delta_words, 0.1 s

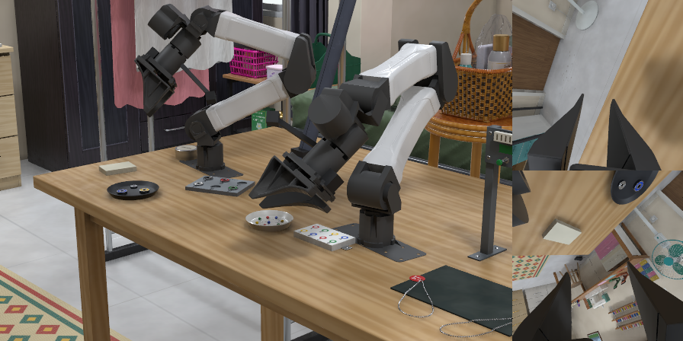R -247 407 1917, -68 69 -27, 5 -32 -95, 75. L 3 442 1367, -70 68 -22, 44 65 62, 36. Camera 559, 0 28 96, 100 1 0

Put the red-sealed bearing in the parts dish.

R left 5 up 1 near 2 tipnear 1 ccw 2 tipright 3 L left 14 down 1 away 28 tipnear 7 cw 15 tipright 4
